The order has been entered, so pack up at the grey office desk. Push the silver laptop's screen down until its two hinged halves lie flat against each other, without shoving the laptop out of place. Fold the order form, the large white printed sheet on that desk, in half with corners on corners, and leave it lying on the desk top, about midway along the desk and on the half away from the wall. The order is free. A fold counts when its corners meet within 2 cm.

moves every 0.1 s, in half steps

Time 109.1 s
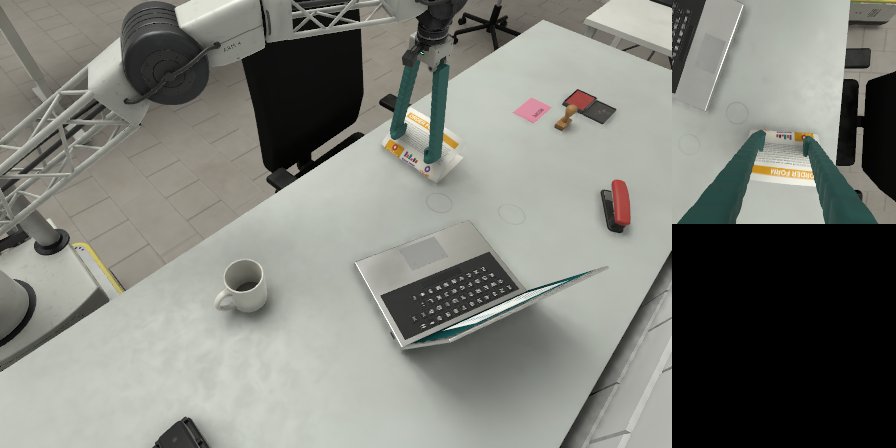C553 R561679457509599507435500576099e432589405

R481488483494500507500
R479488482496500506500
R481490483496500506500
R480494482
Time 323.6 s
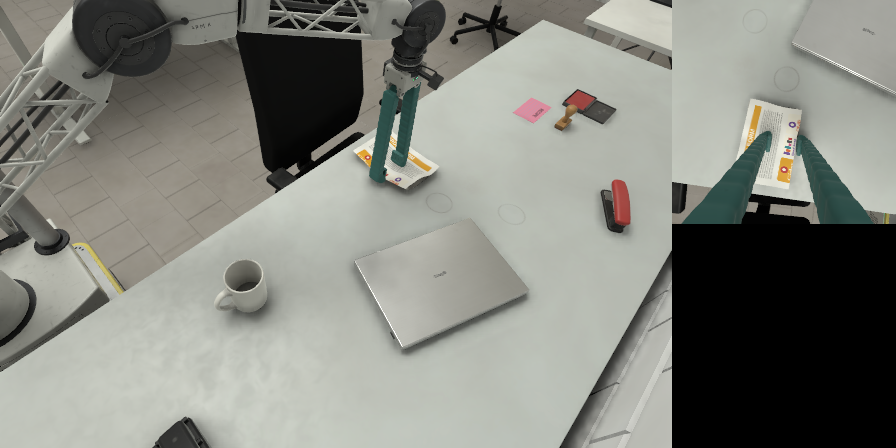C553 R544692447502600502429503430064e422573401

R501500502497500503500
R500502500495500504505
R498498501495500504500
R497502499497500503506
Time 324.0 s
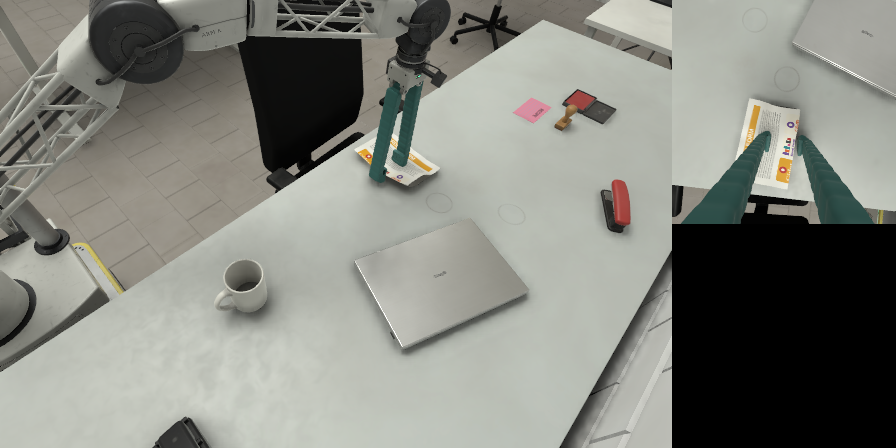C553 R544692447499600499429499430070e425578403

R497500497499500503500
R496500495499500503506
R496502495
R494500496498500501504
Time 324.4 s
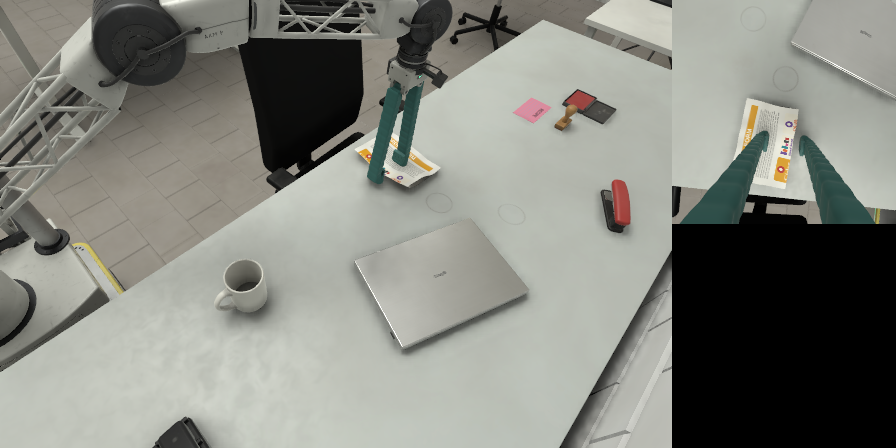C553 R544692447498600499429498430081e425579403

R494502496500500500500
hold
R497502497
hold
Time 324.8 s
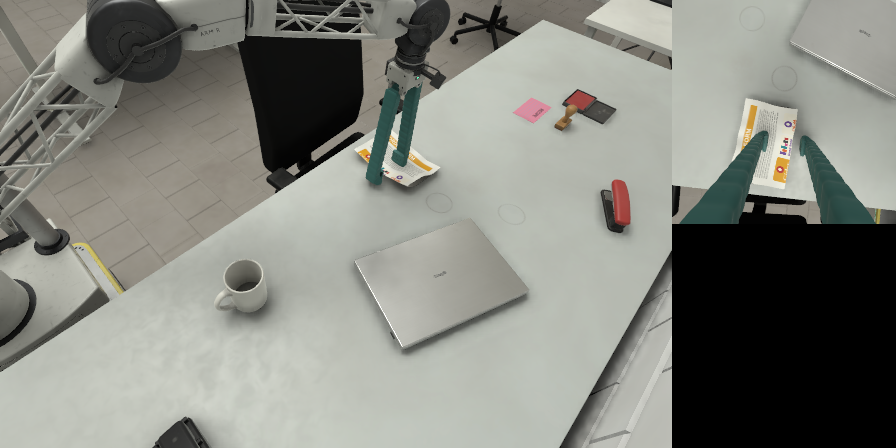C553 R543692446499600499429498430083e424577402

R499500498
hold
hold
hold
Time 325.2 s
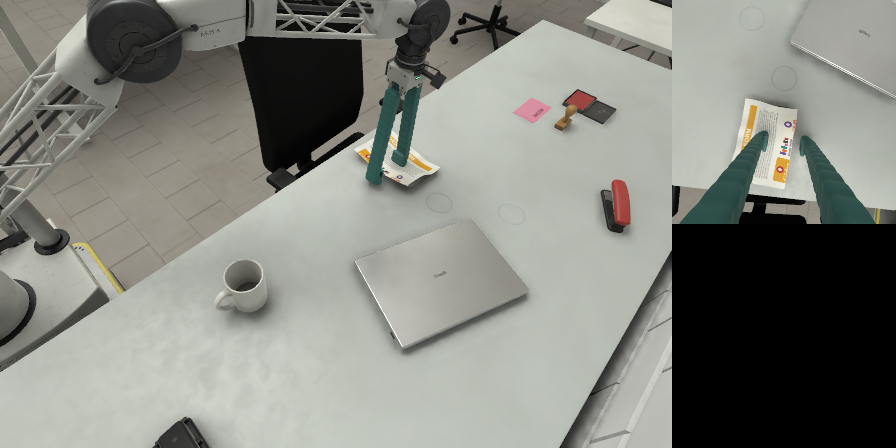C553 R543692446498600499429498429083e424577402

hold
hold
R500498500
hold
R500496500
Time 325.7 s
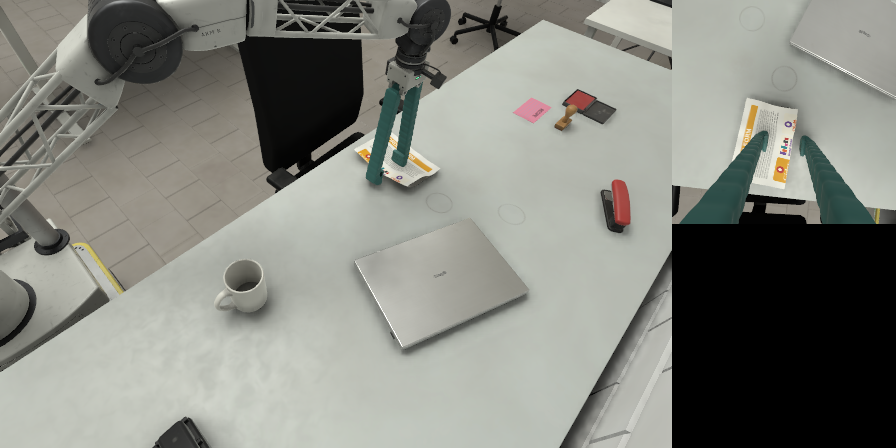C553 R543692446498600499429498430082e425577402

hold
R499496498
R497496499
hold
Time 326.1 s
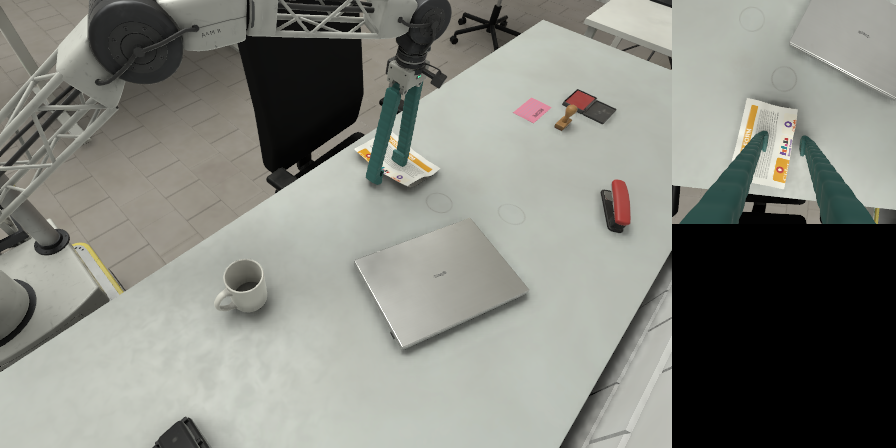C553 R543692446498600499429498430082e425577402

R500496500
R500496500
R500496500
hold
